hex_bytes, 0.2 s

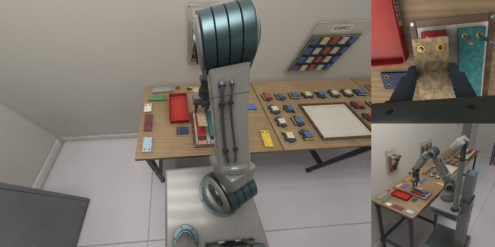R 85 594 491, -8 100 2, 100 8 5, 47. Base. Head -5 56. Camera 696, 0 83 56, 100 0 0

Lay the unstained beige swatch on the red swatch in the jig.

7FB810898800800800AA2800800800800800
